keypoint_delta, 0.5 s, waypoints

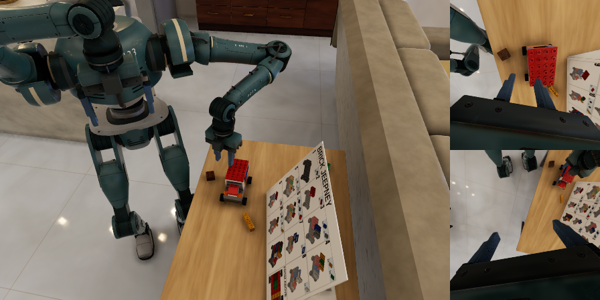R -234 424 550, 0 100 0, 95 0 32, 110. L -26 780 744, 0 100 -1, 85 -1 -52, 40. Base. Camera 929, -2 70 71, 100 3 0

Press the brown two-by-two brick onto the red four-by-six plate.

R500500500 L452551534481500480519500518 B500500500
